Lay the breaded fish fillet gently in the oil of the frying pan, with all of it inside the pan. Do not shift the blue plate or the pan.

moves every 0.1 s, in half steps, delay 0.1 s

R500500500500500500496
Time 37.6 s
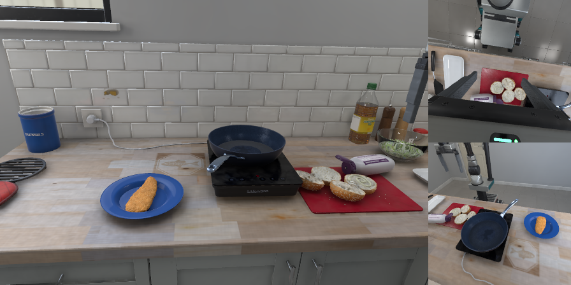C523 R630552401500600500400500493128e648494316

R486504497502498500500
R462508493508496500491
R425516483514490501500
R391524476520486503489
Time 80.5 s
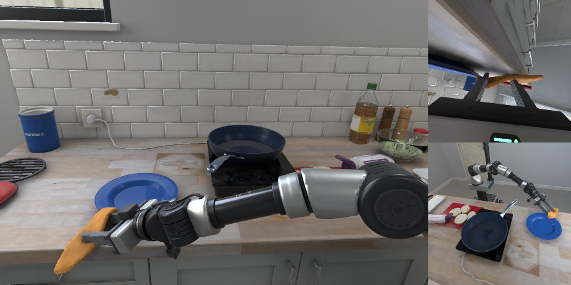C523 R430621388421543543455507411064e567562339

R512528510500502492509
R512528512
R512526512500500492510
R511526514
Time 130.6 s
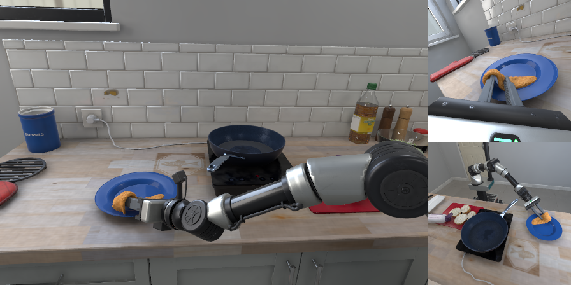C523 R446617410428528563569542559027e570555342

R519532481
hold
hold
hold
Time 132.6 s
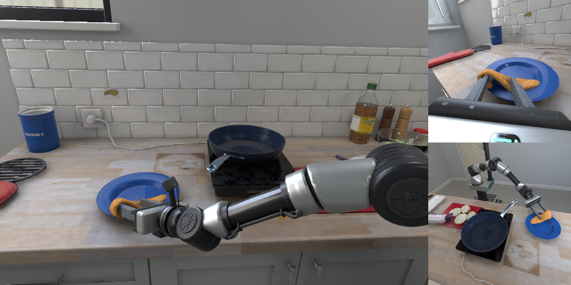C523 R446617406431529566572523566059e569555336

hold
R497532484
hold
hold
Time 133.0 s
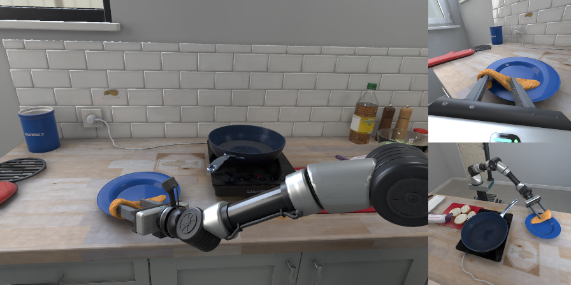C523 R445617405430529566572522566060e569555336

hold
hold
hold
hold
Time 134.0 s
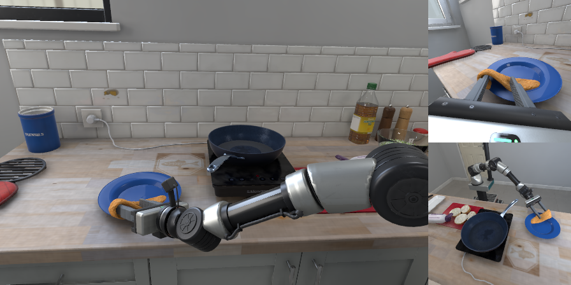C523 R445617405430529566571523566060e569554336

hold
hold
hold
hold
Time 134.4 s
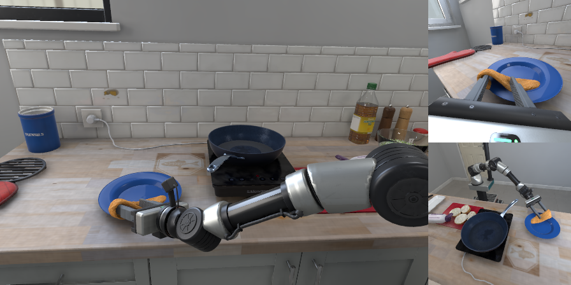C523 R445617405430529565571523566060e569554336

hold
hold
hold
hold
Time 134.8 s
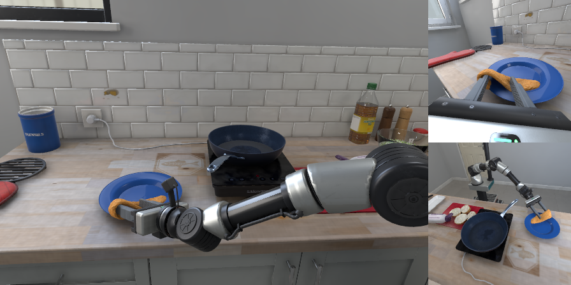C523 R445617405430529565571523566060e569554336

R497532486
R497532486494498496508
R495532484
R497534486496498494508
R499534486496498494500
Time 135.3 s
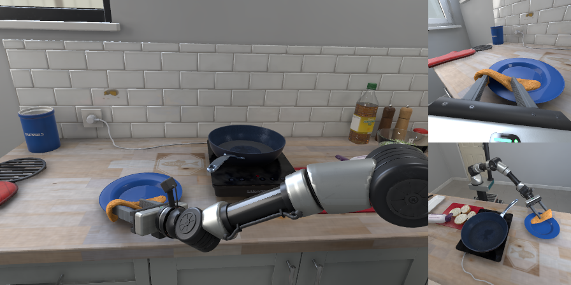C523 R444617404430529565571522567067e569555336

R500536488498498494506
R498536488498498492500
R500536490498498492506
R500536488498498492500
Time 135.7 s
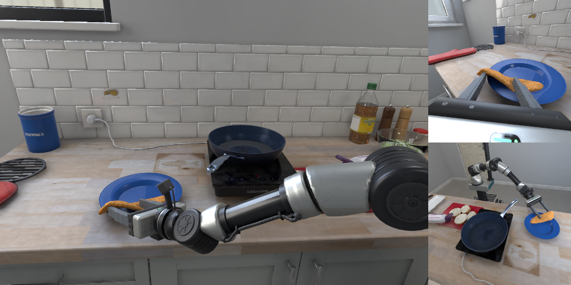C523 R444617403430529565571518568078e568555335

R500536490496500494506
R500536490496500494500
R500536492496500496506
hold
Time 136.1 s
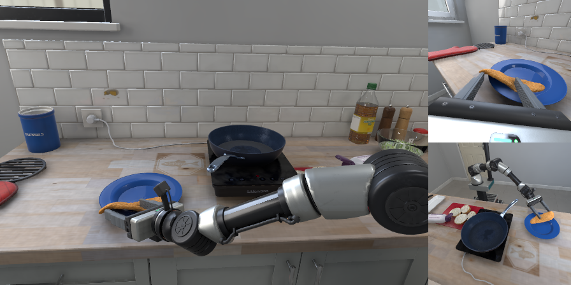C523 R443617403430529565571513570088e567556334

R504534494494500498500
R504534494492500498500
hold
hold
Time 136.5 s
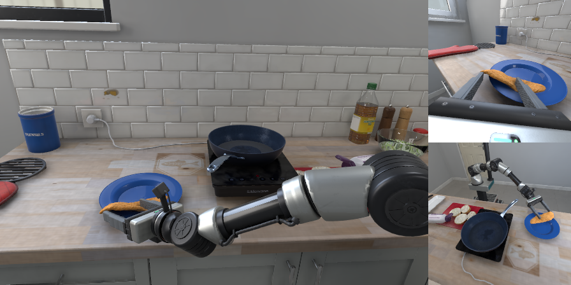C523 R443617402430529565570511570093e567557334

R506532496490502500497
R508532498492502498490
R508534498494500496496
R506536494498496492497
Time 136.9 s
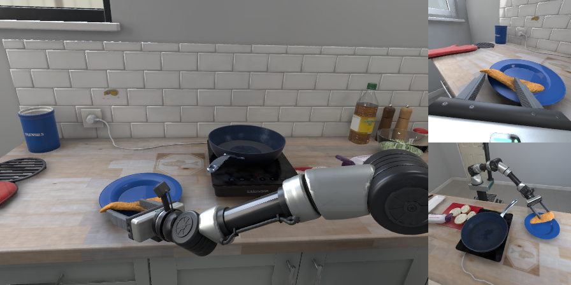C523 R443618403430529566570511570083e567556334

R508538496502496488500
R506540496504496488490
R502538494502498490495
R496536490498500492500
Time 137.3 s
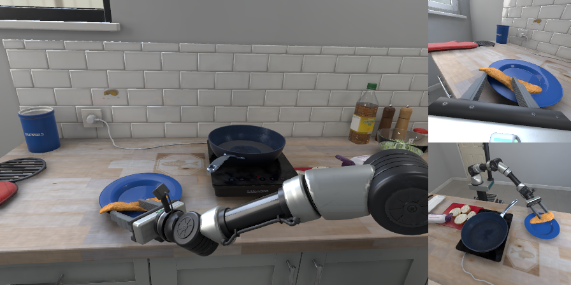C523 R444619404430529566569503572071e567556334

R494534492
R492534492494504498494
R488532494494506500500
R488532492492506500500
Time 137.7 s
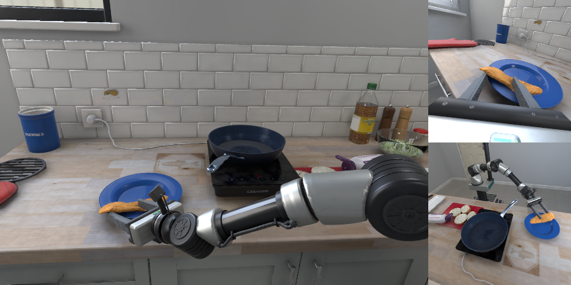C523 R443619404432529567570500571074e567558334

R486532491492504500490
R486532489492504500500
R488532490
R490530490
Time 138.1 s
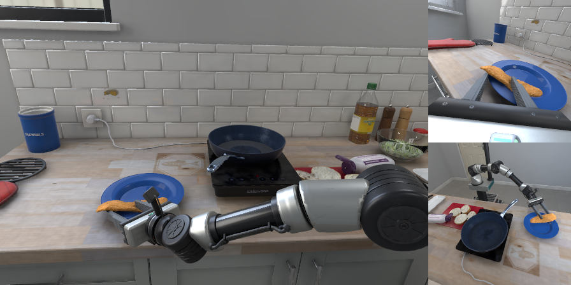C523 R442619404435529570573500568065e565563333

hold
hold
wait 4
R494530490492498500503
R498528492492500502500
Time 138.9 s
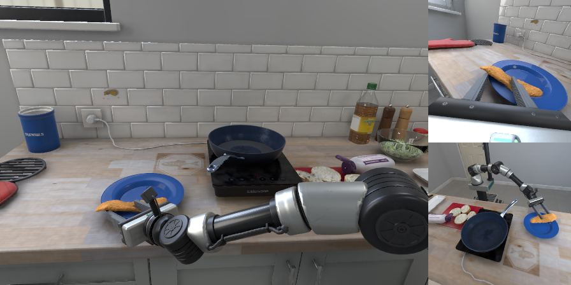C523 R441619404435529570574500568065e565564333

R502526496490504506500
R502520498483506513500
R500516500477510519500
R502512502473512523500
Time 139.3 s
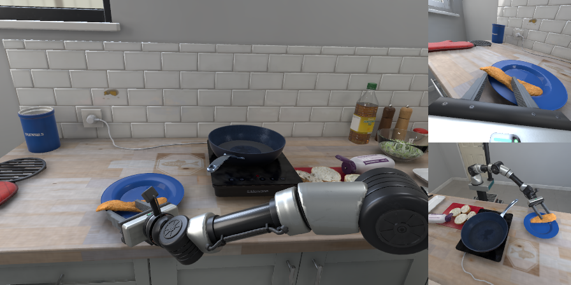C523 R442619404436529571575506566068e565563333

R502512504473514521497
R504514504479512517500
R506518504486512511490
R508520506490512508490
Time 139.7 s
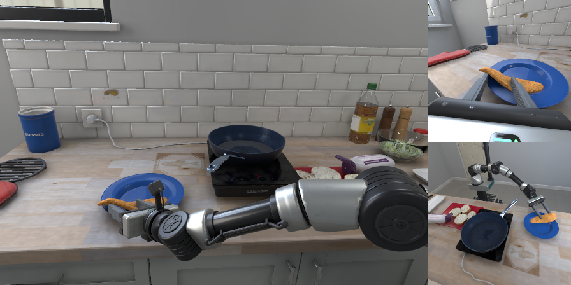C523 R442617406437529572578522559065e565563334

R508518504490510508490
R510520506490510508500
R510520502490510506490
R512522504494510504500
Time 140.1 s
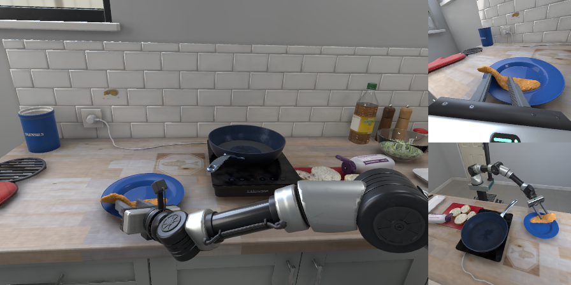C523 R444617408441529575580528552046e565564334

R510522500496506502490
R510522502498504498500
R506520500500502494490
R506520500500500492500
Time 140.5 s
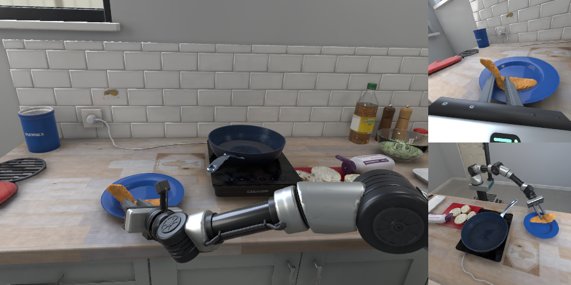C523 R446618410444529578582530548019e565565334

R504518498500498492491e498498492
R504518498e498498494
hold
R502516496498500498500
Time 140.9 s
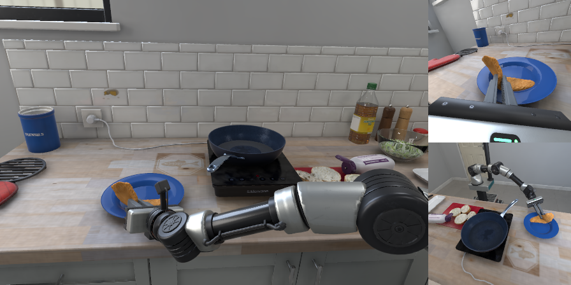C523 R447618410445529578583527549011e565564333

R502516496498500498497
hold
hold
R500506496503494486500
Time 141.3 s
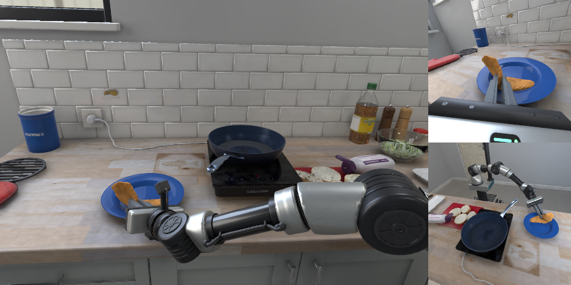C523 R447618410445529578583527549011e565564333

R500494498509490474500
R502484498519484461500
R504474500526478453500
R504468502532476445500
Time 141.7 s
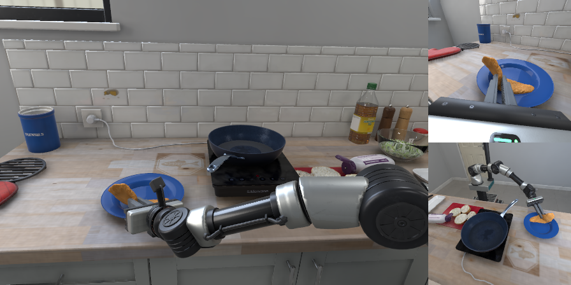C523 R447616410444532577582505557011e566560334

R504470502534474443500
R502472502536474441500
R504474502536472443500
R504474504536472443500
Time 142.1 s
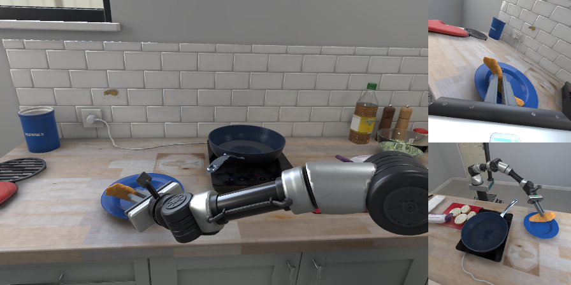C523 R448611410444535575569470566010e567557335

R504478502534474447500
R502486502523482463500
hold
hold
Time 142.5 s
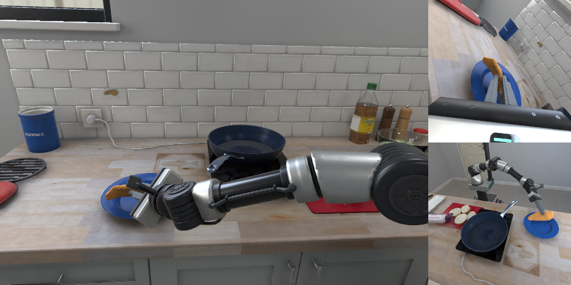C523 R448608411444537574547441566010e569554336

R500500500
hold
R500496500500500500500
R502478500502498494500
R504456502506494488500
R504428506509490480500
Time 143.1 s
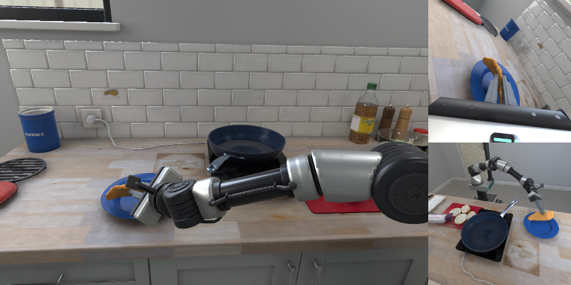C523 R448607411444538574545440566010e569553337

R506410508511486474500
R510394512511484472500
R517390517511484470500
R529388527509484472500
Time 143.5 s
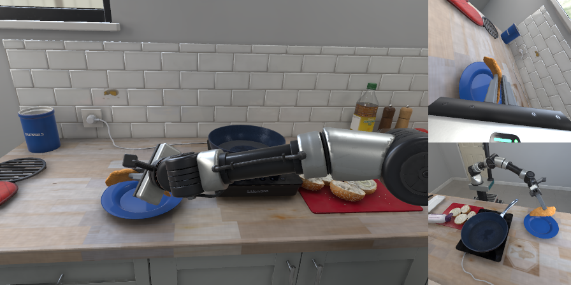C523 R450590412444542572530429564010e574545340

R541390540509484474500
R556394554507484476500
R568400563505484478500
R581414573503488480500
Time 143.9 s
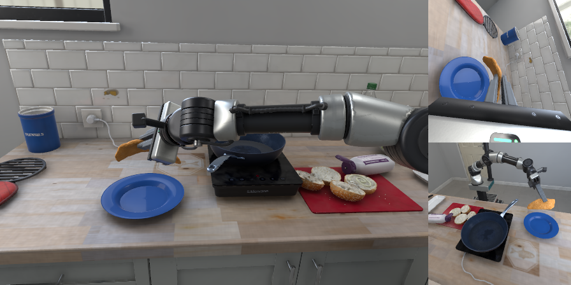C523 R456573418444546569514423563010e580539345

R593430581503490482500
R605454588501494484500
R613472594497498486500e570460543
R617488596494502488500
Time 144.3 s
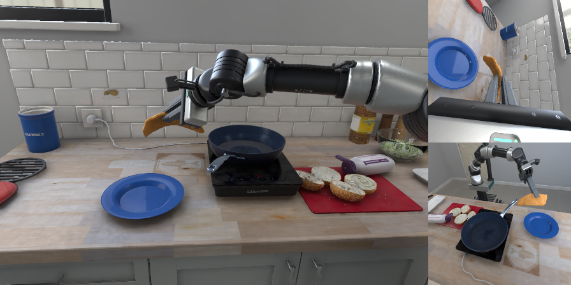C523 R472560432446552566501422562010e592531353

R619496596494504488500
R619502592494504488500
R619504588494504490500
R617506580492504492500
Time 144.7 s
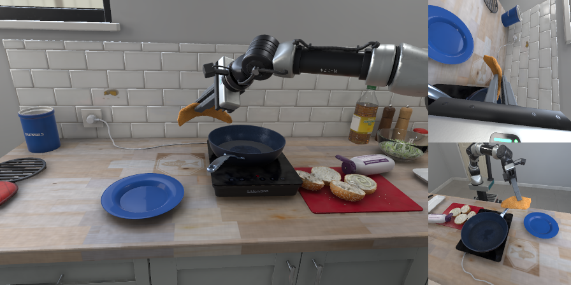C523 R495559451451558565495424565010e607525362

R615508576492504494500
R614512570492506494500
R612514566494506494500
R608518560494506494500
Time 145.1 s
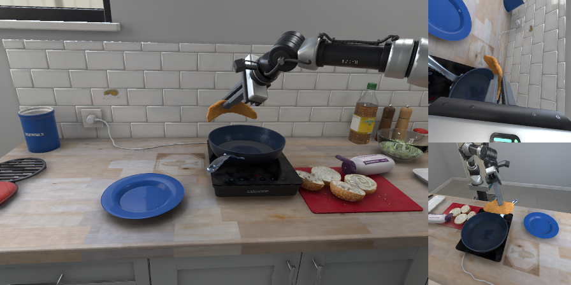C523 R515561464456563564494427568010e619523367

R604526558494506496500
R586542547492506496500e539498515
R567556536492504496500
R543568520494502496500
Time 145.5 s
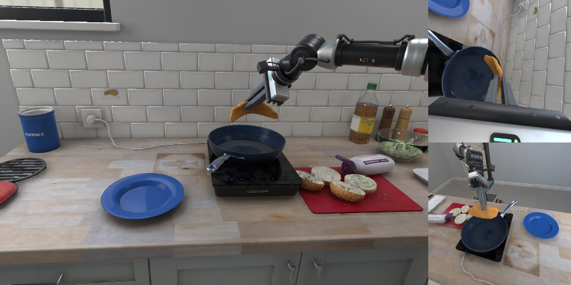C523 R532566474460567563495430571010e626523370

R528570511496502496500
R516566505
R508558502498500498500
R506540500
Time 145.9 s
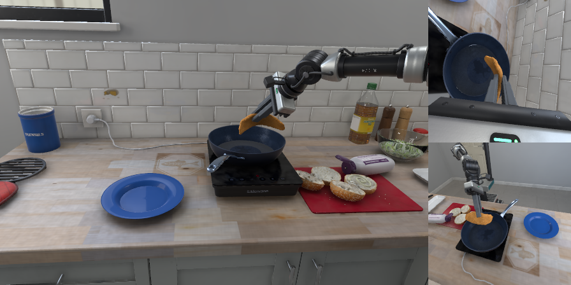C523 R537577476461569561494432573010e628524372

hold
hold
hold
hold
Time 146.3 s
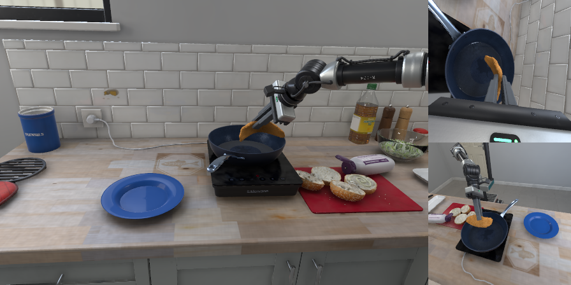C523 R538582476462569561494432573010e629524373

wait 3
R490512500498502500500
R482526501498502498500
R472540501496502498500
R472544501496502498500
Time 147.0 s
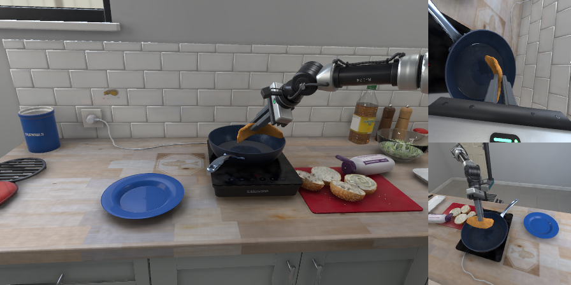C523 R535585476462570560494433574010e627526373

R474544499496502498500
R478544501498502498500
R482542501498502498500
R488540502
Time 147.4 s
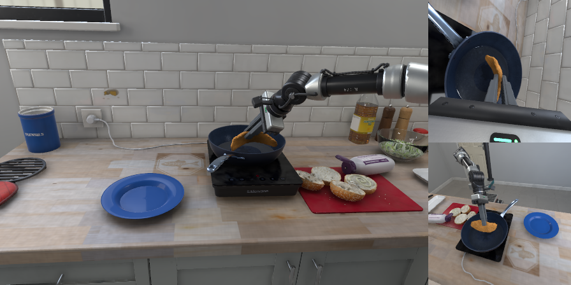C523 R531593476464572559494435576010e622530376

R490538502498500498500
R492534500
R496530500
R498528500
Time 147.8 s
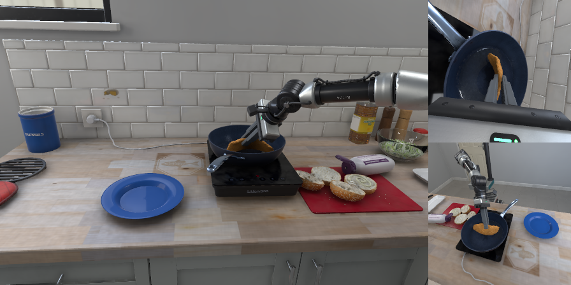C523 R529600476465573559493436576010e619534377

R500524500
R500522500
hold
hold
